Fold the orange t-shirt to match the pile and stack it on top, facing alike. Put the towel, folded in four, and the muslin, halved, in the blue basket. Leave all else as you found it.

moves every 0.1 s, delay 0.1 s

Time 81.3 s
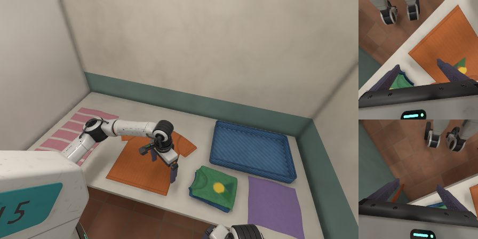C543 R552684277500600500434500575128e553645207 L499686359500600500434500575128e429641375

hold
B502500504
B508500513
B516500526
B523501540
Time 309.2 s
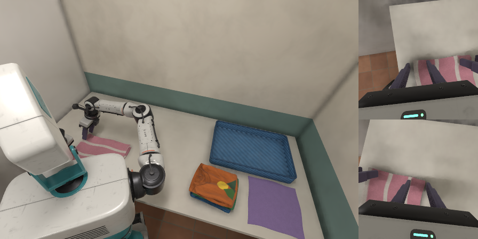C543 R378717429464593499520509597054e472644404 L364717385470594518527490596056e327621339

R501510501 L500510501
R501505500 L500505500
R501502500500500499495 L500502500500500500493
R500502499
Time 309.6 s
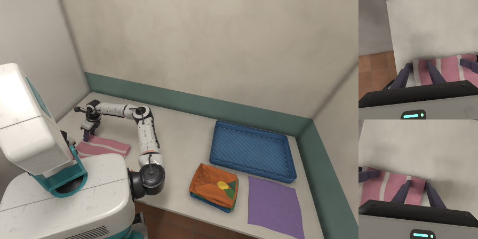C543 R378720429464593499521509597054e471646404 L364720385469594518527491596056e327622340

R500502498500500499490 L501501502500500500487
R499502498 L501501503
R500502499500500500493 L500502502499500500493
R500502497
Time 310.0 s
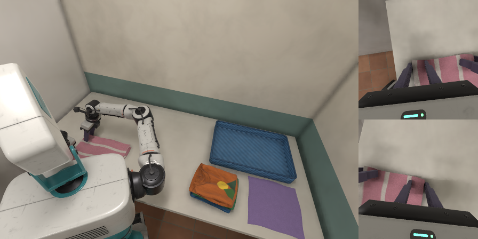C543 R378720428465594498521509597038e471645404 L364720387470594518527490596037e327622341

R500502498501500500494 L500502501500500500494
R500502498 L500502502
R500503499500500499493 L500502501499500501493
R499503498 L500502502
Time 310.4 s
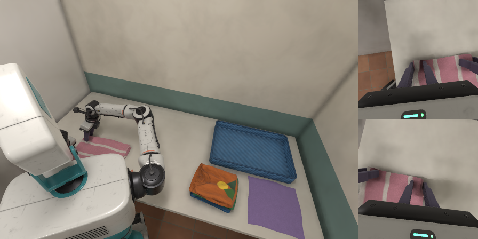C543 R377720427464593499520509597026e472645404 L364720388470593519527490596025e328622341

R500503499501500500494 L500503501499500500493
R500503498 L500502502
R500503499500500499493 L500503502499500500492
R500503498 L500503502
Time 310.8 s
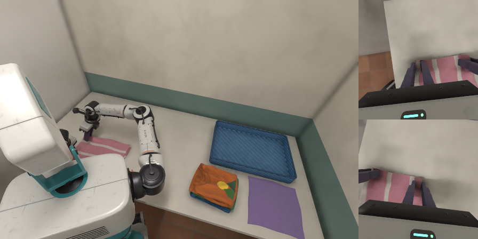C543 R377720426464593499520509597014e472645404 L364720388469593518527490596015e328623342

R500504499500500499493 L500503502499500500492
R499503498500500500493 L500503502500500500492
R499504498500500500495 L500504502
R499504498500500500495 L500504502
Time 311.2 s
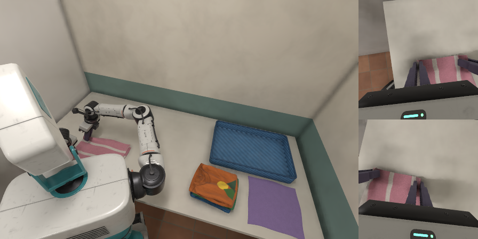C543 R377720426464593499521509597010e472645404 L365720389469593518527490596008e329623342

R500504498500500499495 L500504502
R500504497 L500504502
R499504497 L500504502
hold
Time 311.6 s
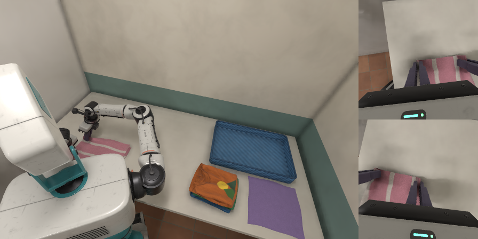C543 R377720425464593499521509597008e472644404 L365720390469593518527490596007e329623342

L500504501
hold
hold
R501499498500500501500 L501499500
R502493498501500502500 L502493500501501501500
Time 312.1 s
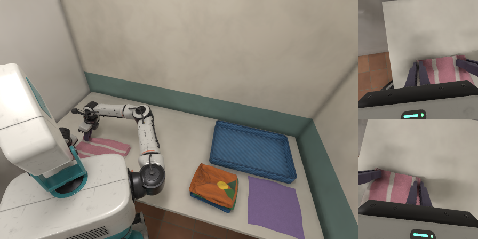C543 R377720425464593500521509597008e472644404 L365719390469593518527490596007e329622342

R503485499501500502500 L503486500501501502500
R503479499502500503500 L504479499502501503500
R504477499502501504500e514483500 L504476499503501504500
R504476500502501504500e515484500 L504476499502501504500e509483496
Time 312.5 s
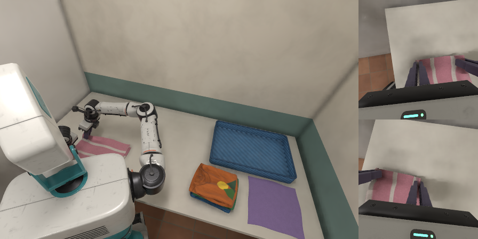C543 R379712424459591502521507598008e478639405 L366712390465591521529489595006e331618341

R504477499501501504500 L504477500502501503500
R504480499501501504500 L504480500502501503500
R503484500 L503484499
R502488500501500501500 L502489500501501502500
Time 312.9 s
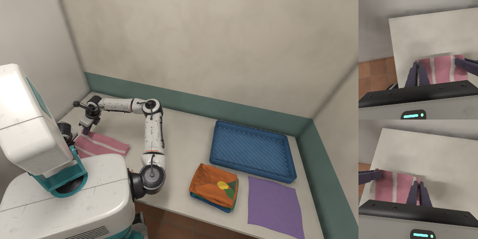C543 R380703424455589504522506597008e483635405 L368703389462589524531488594006e333613340

R501494500501500501500 L500494500
R500498500
hold
hold
hold
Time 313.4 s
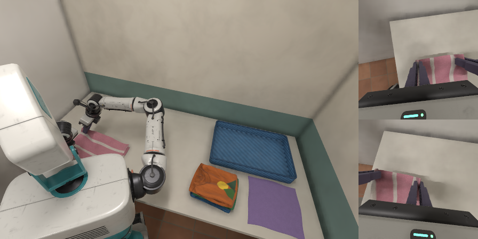C543 R380701424454589505522506597008e485634405 L368701389461589525531488594006e334611339

R503493499501501502500 L503493500501501501500
R507485499501503503500 L505485501502502503500
R511478500501504505500 L508479501502504505500
R512475500501504506500 L509475501502505506500
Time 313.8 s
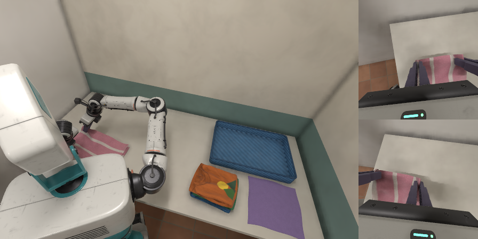C543 R383695424450586508525506597008e490631404 L370695390458586528535487593006e337608339

R513471500501504506500 L510471501503505507500
R514469499502505507500 L509468502503505507500
R514468500502505507500 L507468503503506507500e513482492
R513469501501505507500 L505469504502506507500
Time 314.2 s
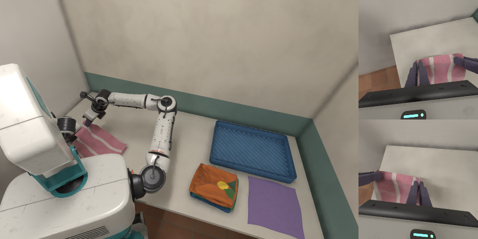C543 R389682424442580514531506595008e502627402 L374682391452580535544487589006e343601337

R512470502501506506500 L504469505503507507500
R511470503502507506500e519487490 L503470507503507506500
R510468504503507506500 L502469508503507506500
R511468505503508506500 L503468510503507507500
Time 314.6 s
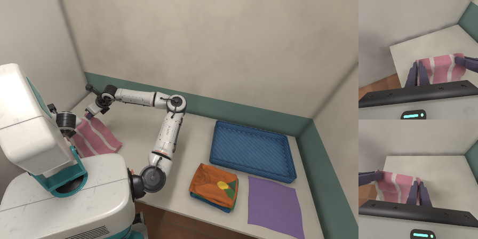C543 R394668426436574522539507592008e511622398 L375668394449574543554489583006e346596333

R511468507503509506500 L503468512503508507500
R511468508503509506500 L504468513503508507500
R510469507503508506500 L503469513504508506500
R509471508503508505500 L503471513504508506500
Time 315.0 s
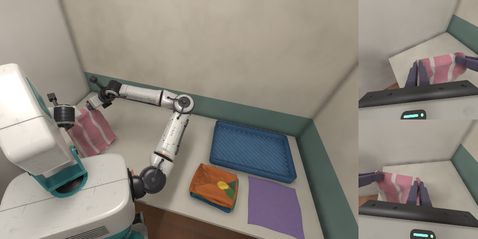C543 R399654429433566533550508586008e518619394 L377654399447567553565492576006e348592330

R507471509504509505500 L502471514504508505500e501493490
R507471510505509505500 L502471516504509505500
R507471511505509505500e504488491 L501471519505509505500
R507470513505510505500 L500471521505510504500
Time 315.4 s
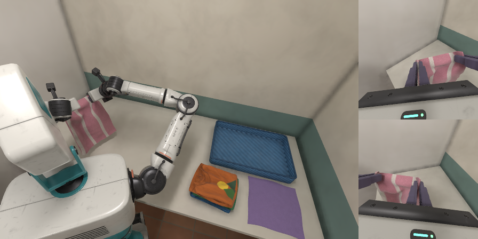C543 R402641433433558546560507580008e521614391 L378641406450559563575493566006e347590326

R507471513505510504500 L498471521506510504500
R507472512505510504500 L498472521506509504500
R506475511505509504500 L498475519505508504500
R506479509504508503500 L498479517504508504500
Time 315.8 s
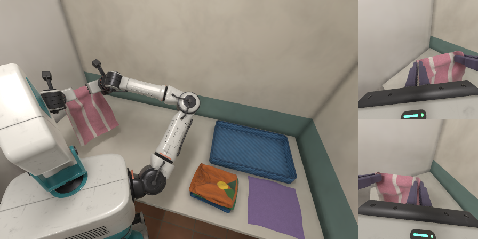C543 R405629438437550559570506571008e520610388 L376629415455551574583494555006e344590324

R504484507503506502500 L499483514504507503500
R503488505502505502500 L499488510503504502500
R502493503 L499494505
L500498502501501500500
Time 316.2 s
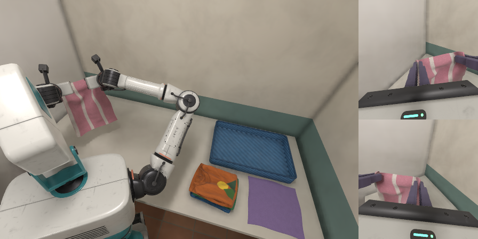C543 R406624441440547565575506566008e520608387 L376624420459547578587495549006e342591323

hold
hold
hold
hold
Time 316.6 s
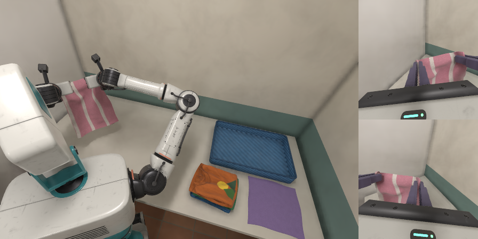C543 R406624441440547565575506566008e520608387 L376624420459546579587494549006e342591323

hold
hold
hold
hold
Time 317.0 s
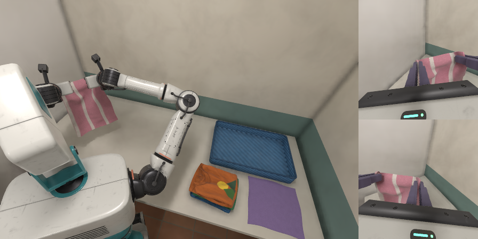C543 R406624441440547564575506566008e520608387 L376624420459546579587494549006e342591323

hold
hold
hold
hold
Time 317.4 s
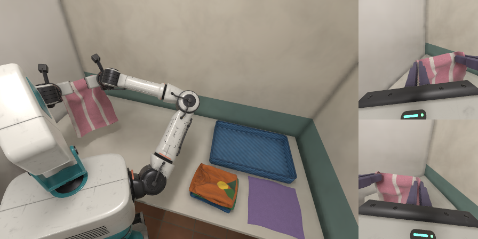C543 R406624441440547564575506566008e520608387 L376624420459546579587494549006e342591323

B499500500
B494500501
R500500500 B485500502
B474500503
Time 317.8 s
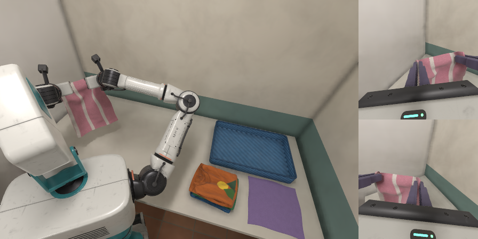C543 R406624438439547564575506566008e520608385 L376624417459547578587494549006e343591320

B463500503
B453500504
B445500506
B440499507
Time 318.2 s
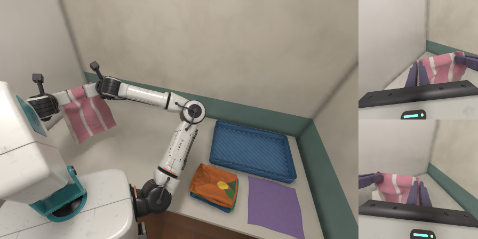C543 R411624419439547563574506567008e526608367 L381624398458547578586494550006e349591300

B437499507
B436500507
B436500507
B439500506
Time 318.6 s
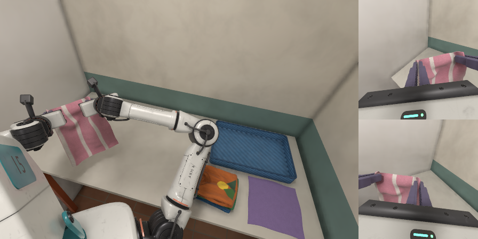C543 R418624392437547562572506569008e534608343 L389624370456546577585494552006e359591272

B444500506
B451499505
B459499504
B469500503
